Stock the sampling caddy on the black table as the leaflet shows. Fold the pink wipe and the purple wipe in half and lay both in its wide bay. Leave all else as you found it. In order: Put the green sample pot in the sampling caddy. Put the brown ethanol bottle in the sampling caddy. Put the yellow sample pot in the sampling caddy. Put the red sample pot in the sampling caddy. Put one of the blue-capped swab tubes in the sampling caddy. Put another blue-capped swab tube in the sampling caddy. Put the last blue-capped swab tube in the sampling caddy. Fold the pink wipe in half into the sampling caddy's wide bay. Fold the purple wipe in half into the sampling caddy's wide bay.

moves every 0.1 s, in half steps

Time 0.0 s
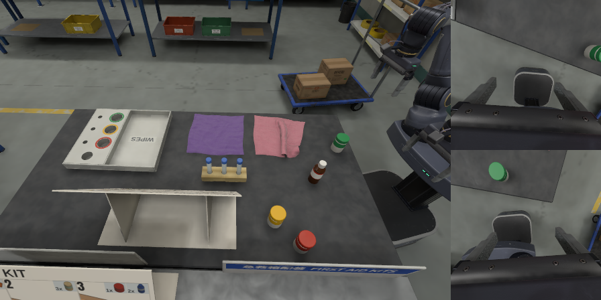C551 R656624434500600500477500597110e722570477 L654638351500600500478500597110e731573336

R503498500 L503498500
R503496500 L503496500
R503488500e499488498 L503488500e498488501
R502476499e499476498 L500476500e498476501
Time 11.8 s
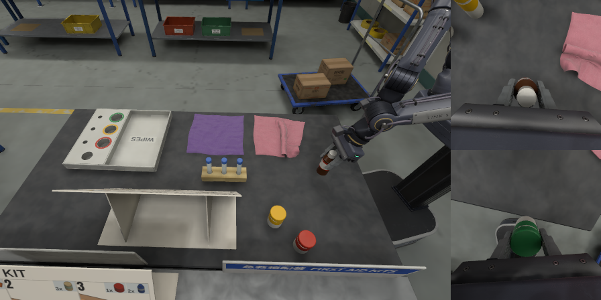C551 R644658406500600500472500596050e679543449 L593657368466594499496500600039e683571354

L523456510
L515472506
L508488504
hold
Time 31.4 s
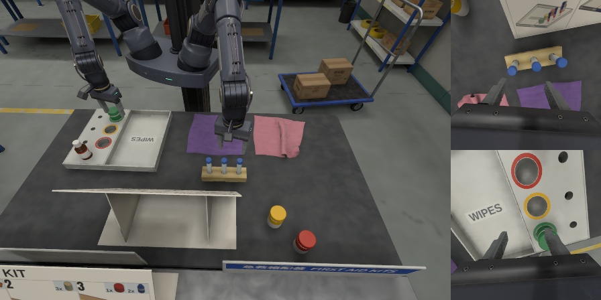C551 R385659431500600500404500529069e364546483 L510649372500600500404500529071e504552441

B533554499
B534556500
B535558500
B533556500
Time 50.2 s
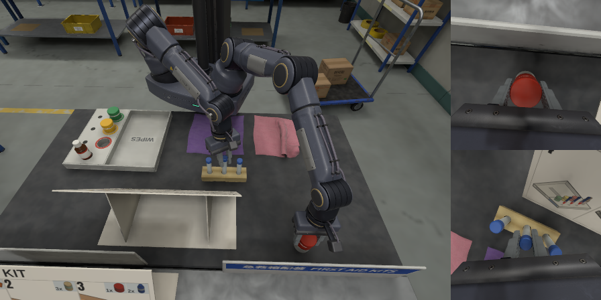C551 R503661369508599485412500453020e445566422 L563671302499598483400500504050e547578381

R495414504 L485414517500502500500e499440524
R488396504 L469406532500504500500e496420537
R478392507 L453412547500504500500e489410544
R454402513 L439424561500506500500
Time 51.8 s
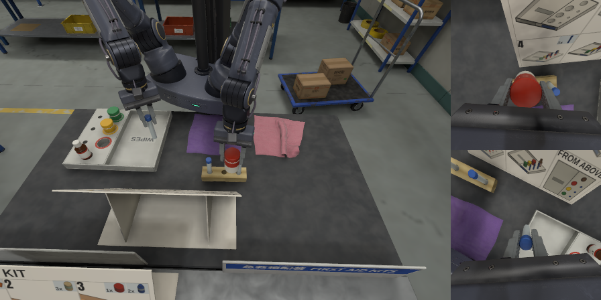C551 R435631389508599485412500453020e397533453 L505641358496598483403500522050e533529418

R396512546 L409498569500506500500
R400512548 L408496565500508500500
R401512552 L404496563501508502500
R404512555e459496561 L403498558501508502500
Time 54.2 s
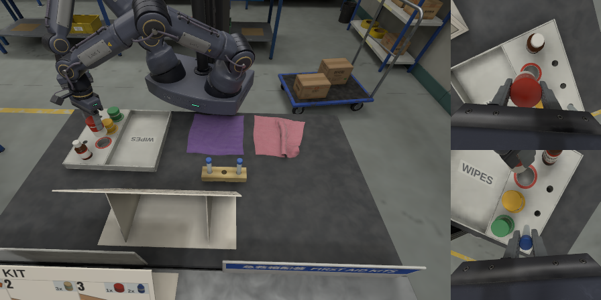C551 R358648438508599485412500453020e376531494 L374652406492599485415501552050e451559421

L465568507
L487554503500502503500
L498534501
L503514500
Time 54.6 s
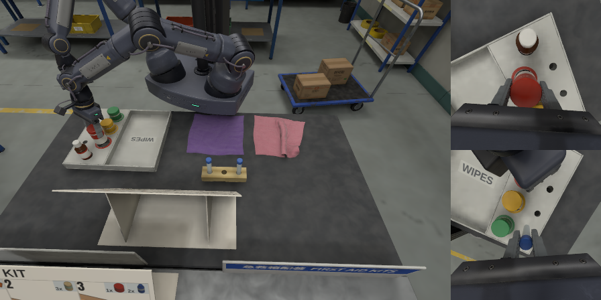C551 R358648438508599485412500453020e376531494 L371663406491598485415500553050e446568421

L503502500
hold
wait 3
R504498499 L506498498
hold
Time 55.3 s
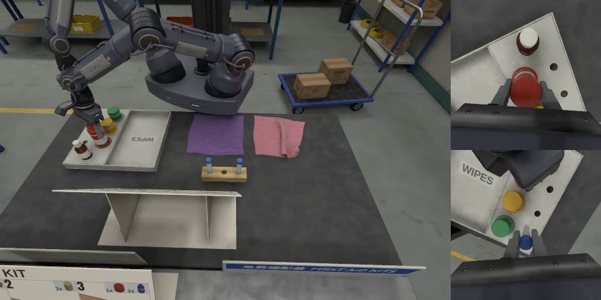C551 R358648438508599485412500453020e376531494 L371663406491598485415500553050e446568421

hold
R504498502
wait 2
L504502502
L505506503
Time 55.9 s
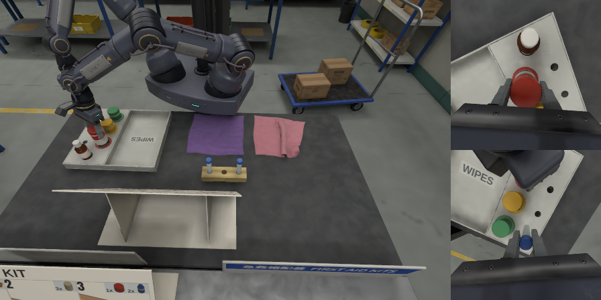C551 R358648438508599485412500453020e376531494 L371663406491598485415500553050e446568421

L505514503
L504522502
L503520500
hold
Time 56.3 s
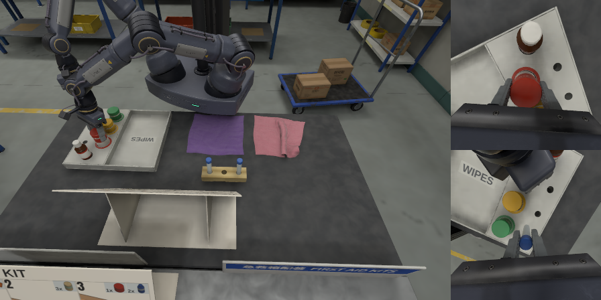C551 R358648438508599485412500453020e376531494 L372668406491598485415500553050e445570421

hold
hold
L501512502
L501526502
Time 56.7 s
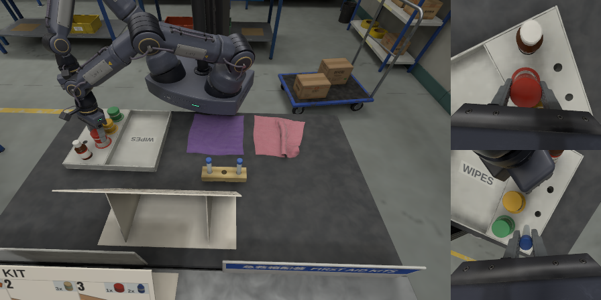C551 R358648438508599485412500453020e376531494 L371668406491598485415500553050e444571421

L503530500
L503522500500500500519
L504512502
hold
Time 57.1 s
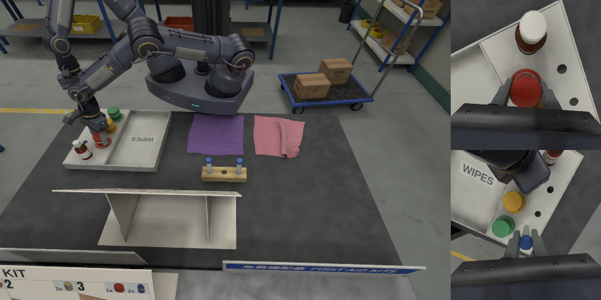C551 R358648438508599485412500453020e376531494 L372673406491598485415500553053e443574421

hold
hold
L501498502
L501496502
L501488502
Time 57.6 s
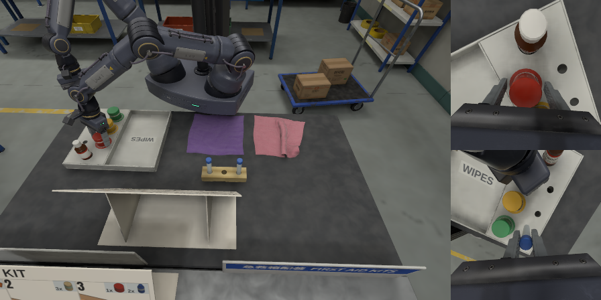C551 R358648438508599485412500453020e376531494 L372674406491599485415500553069e443574421

L503474500
L504452502
R502498499 L504434502
R498498491 L507428499502500499500
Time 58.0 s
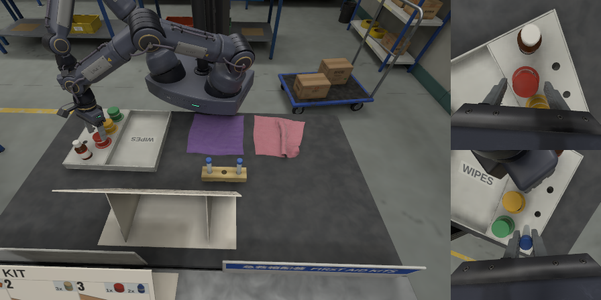C551 R358648438508599485412500453020e376531494 L372663406491599485415500553069e445568421

R495498481 L516434495505500496500
R489500463 L533456490509500495500
R484506451 L546482487512500493500
R485516456 L554504485515500490500
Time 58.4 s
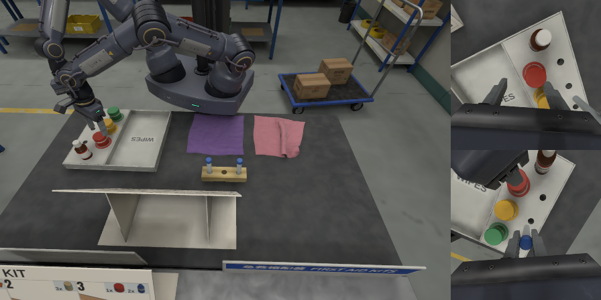C551 R355650430508599485412500453020e373534489 L379656404495600492415500553069e451562418

R491526472 L553516486515500490500
R496526488 L540514489511500494500
R500518497 L526508495506500495500
R503508500
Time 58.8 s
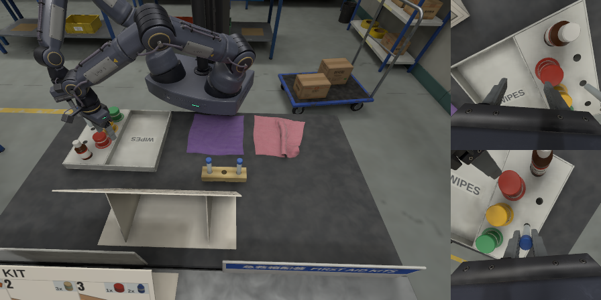C551 R354655427508599485412500453020e368538484 L386659402500600500416500554069e454562412

L506500501
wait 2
R501502502
R500508503
R500520503
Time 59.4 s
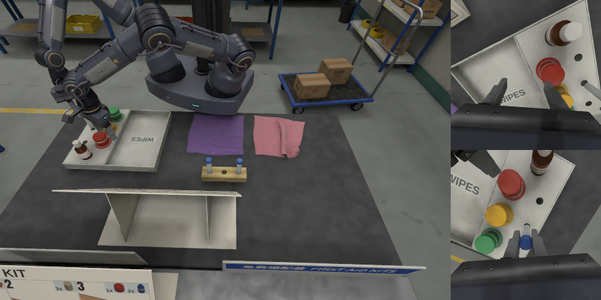C551 R354656427508599485412500453020e368538484 L386659402500600500415501553069e454563412

R501528502
R503520500
hold
hold
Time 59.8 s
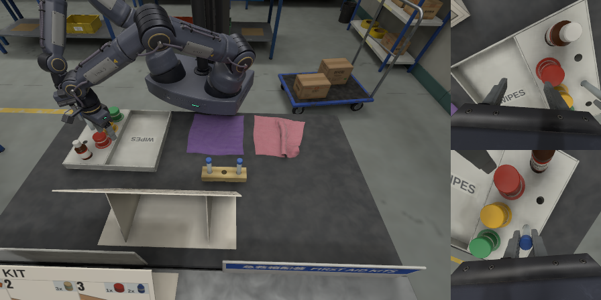C551 R354660427508599485412500453020e366541482 L386659402500600500415501553069e454563412

hold
R503514500
R503528500
R501530502
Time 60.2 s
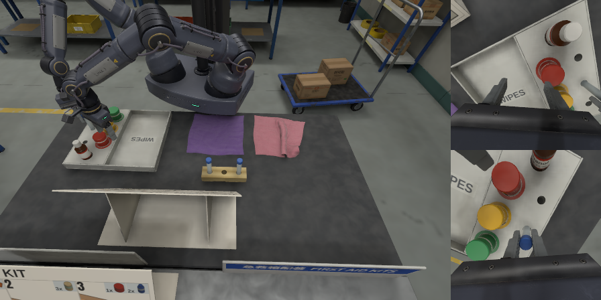C551 R354664427508599485412500453020e364542480 L386659402500600500415501553069e454563412

R502522503500500500519
R502510503
hold
R503500500
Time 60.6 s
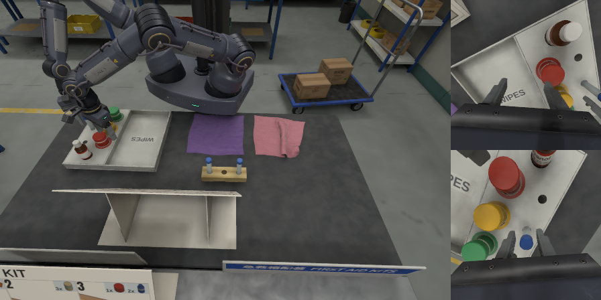C551 R354666427508599485412500453039e363544479 L386659402500600500415501553069e454563412

hold
hold
R503496500 L504498499500500500472
R501486502 L508494491500496500500e506502488
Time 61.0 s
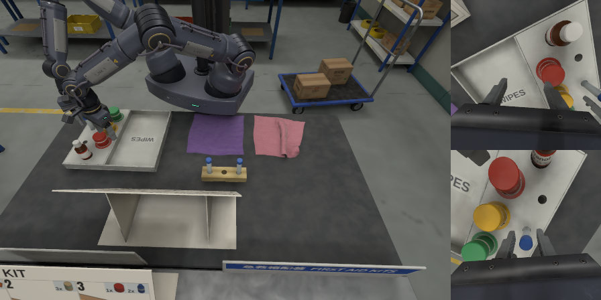C551 R354666427508599485412500453039e363544479 L386659401501600500415501553069e454563412

R503472500 L513488477500492500500
R503456500 L522478457501484502500
R504444499500500500503 L530468438500476500500
R510448490497500500500 L536460423500472500500
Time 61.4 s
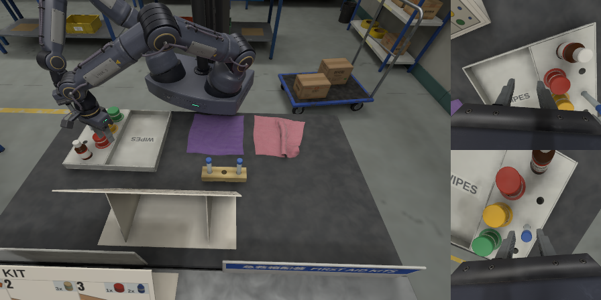C551 R354657427508598485412500453039e366539483 L391654391501600500409501541041e459561408

R520456474495498497500 L537458418500470500500
R536464449488498491500 L536462423500474500500
R550470428483496491500 L529470439500478500500
R558476419481494489500 L521478458498484501500
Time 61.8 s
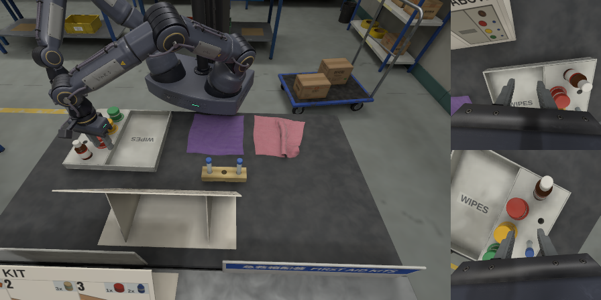C551 R362650414514596476413500451042e368538483 L397647375500600500403500524041e464559403

R561480416480494488500 L514486476498490501500
R563484412477494487500 L510494490
R561492416479494489500
R555500424481496489500
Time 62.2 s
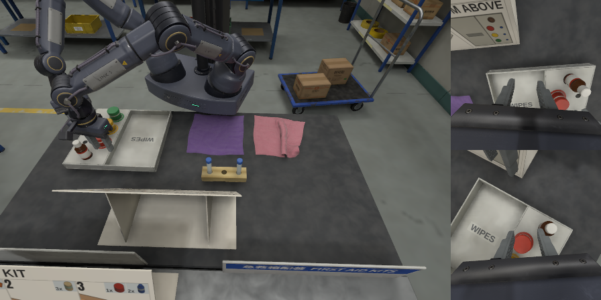C551 R374647396523590463415500447042e365542477 L398646373500600500402500521041e466558402

R544510440485496491500 L501498502
R527516466491498495500
R513516484
R505510496
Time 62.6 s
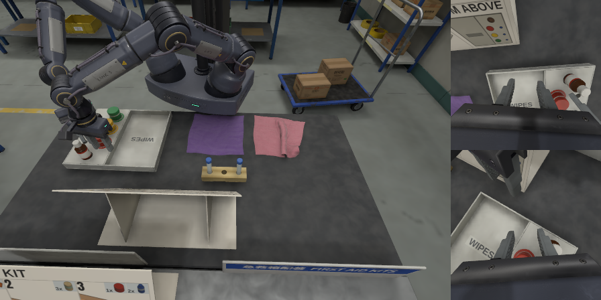C551 R379651389527587458416500446042e362547472 L398646373500600500402500521041e466558402

hold
hold
hold
B499501503
B498503511
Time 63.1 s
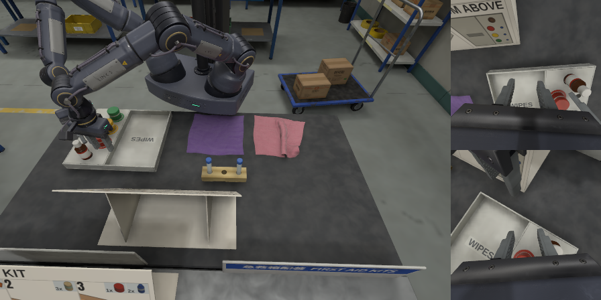C551 R380651389527587458416500445042e362547471 L399646373500600500402500520041e466558402

B495506524
L506498501500500500500 B492509537
L506498501 B490512548
B488515557
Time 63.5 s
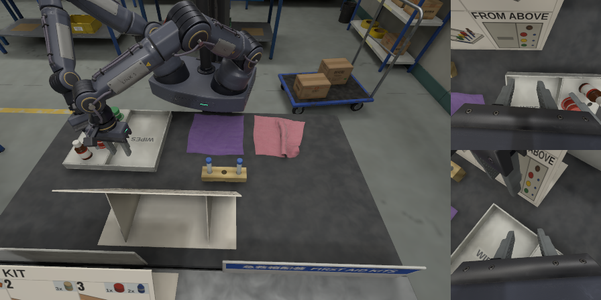C551 R397651380532587462423500436042e369547462 L418646367500600500400500509041e479558403

B486517566
B484518571
B483519576
B483520580
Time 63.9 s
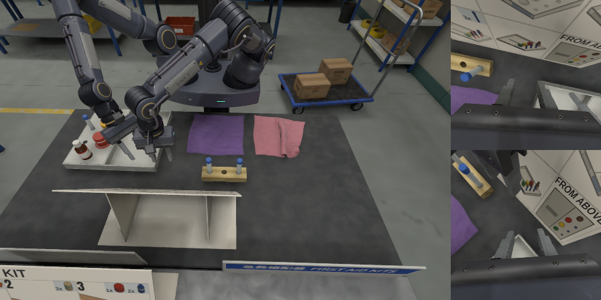C551 R432651370539587470439500421042e386547444 L455646361500600500401500487041e506558410

B483519578
B483519577
B485517570
B486516565
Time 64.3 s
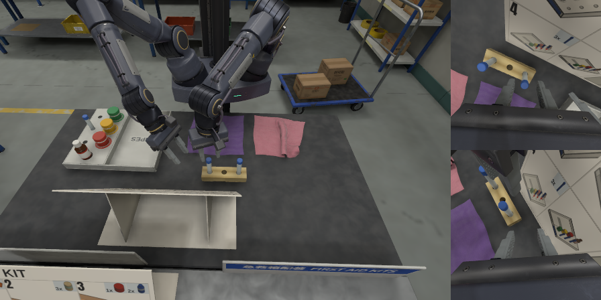C551 R469651367545587479458500409042e408547429 L494645364500600500406500466041e533559423

B488514554
B491512545
B493508534
B496505522
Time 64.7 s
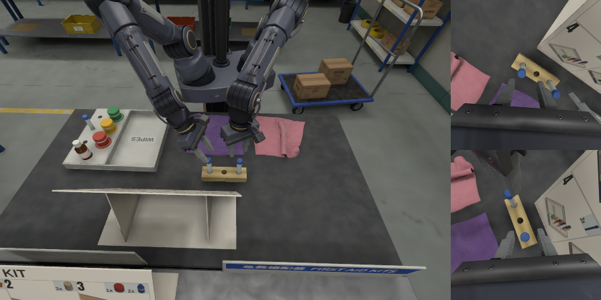C551 R488651369547587484468500405042e423547423 L513646369500600500411500455041e548559434

B498502509
hold
hold
hold
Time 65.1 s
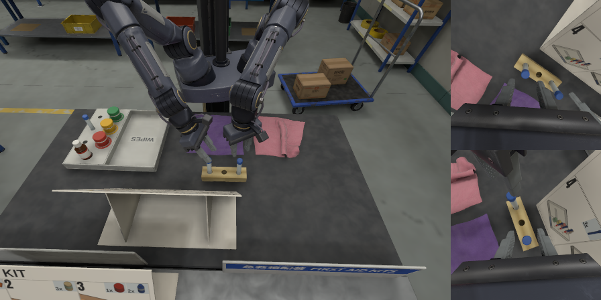C551 R491651369547587485470500405042e425547422 L515646369500600500411500454041e549559435

hold
L502510503
R501500502 L502526503
R502512503 L502548503500498500500
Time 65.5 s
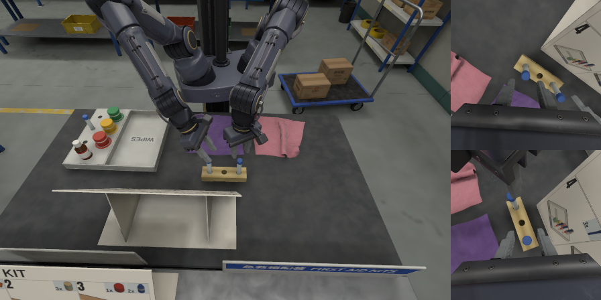C551 R491651369547587485470500405042e425547422 L515650370500600500411500454041e549560434

R505528503500498500500 L502564503
R505548503 L502570503
R502558503 L502560503
R501550504 L501544502
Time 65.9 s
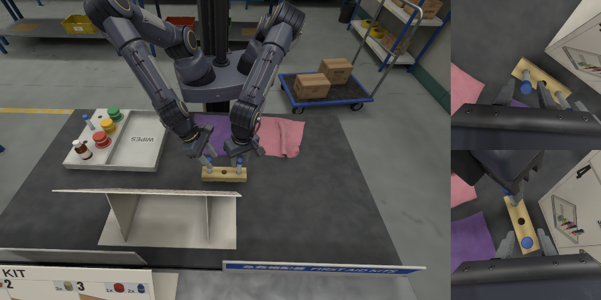C551 R491662370548587486471500404042e425553417 L516663370500600500412500453041e548566431

R501532504 L501528502
R501514502 L502512503
hold
hold
R501498504500500500476 L501498502500500500477
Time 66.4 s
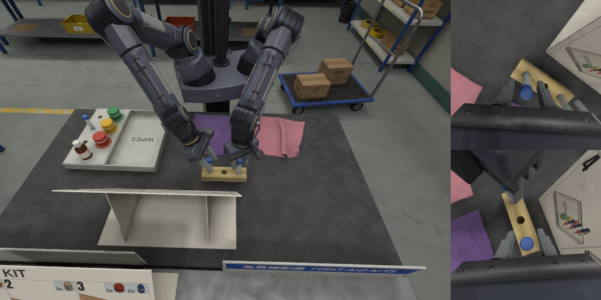C551 R491665370548587485470500404042e425556415 L516666370500600500412500453041e547568430

hold
R501498502
hold
hold
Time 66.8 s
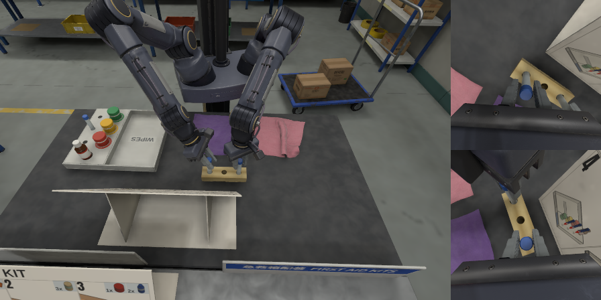C551 R491665370548587486470500404021e425556415 L516666369500600500412500453021e547568430

R502498503500500500496
R501496502 L500496503500500500496
R500488503 L500488503
R500472503 L500474503
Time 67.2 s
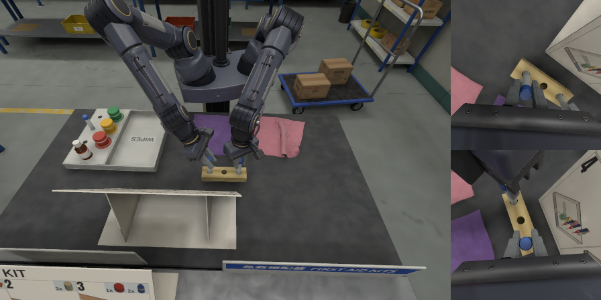C551 R491664370548587486471500404020e425555415 L516665369501600500412501453020e547568430

R502450503 L502452503
R502430503 L502430503
R499418511 L501414504
R496414521 L500408503
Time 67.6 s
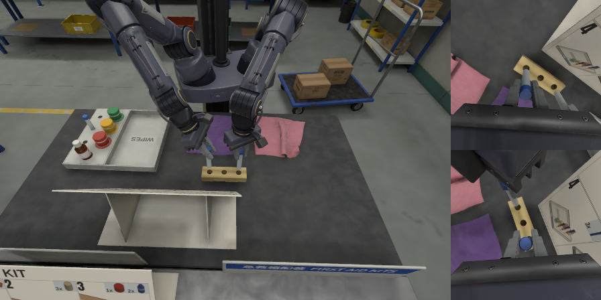C551 R491649371548587485470500404020e425547422 L516649370500600500412500453020e548561434

R490414533 L500416503
R488416543 L501432502
R489424541 L501452502
R491438537 L501472504
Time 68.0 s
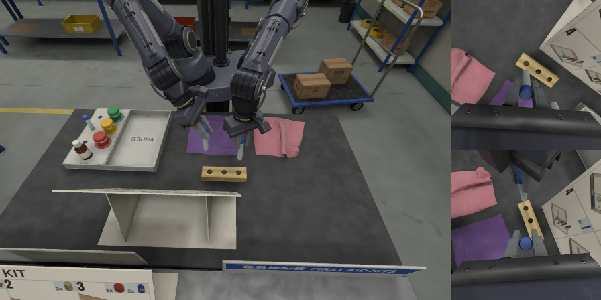C551 R489632379548587485470500405020e423536437 L516637370501600500412501453020e549555437

R495460527 L501486502
R498476517
R499488508
hold
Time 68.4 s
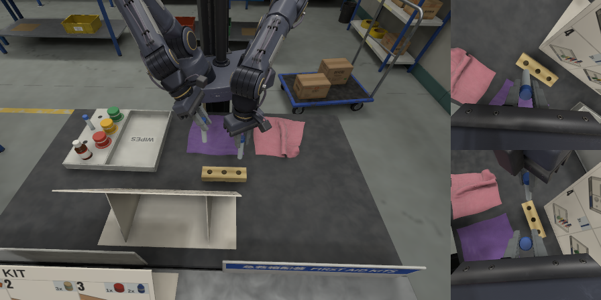C551 R488627382548587486470500404020e423532444 L515636370500600500412501453020e548555437

hold
hold
B499495495
B496486485
B493476474
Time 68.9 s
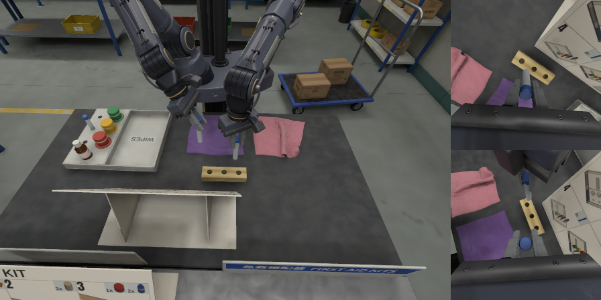C551 R481628382547587484468500405020e420532445 L509636369500600500410500456020e545555436

B490466463
B487457453
B485451446
B482445439
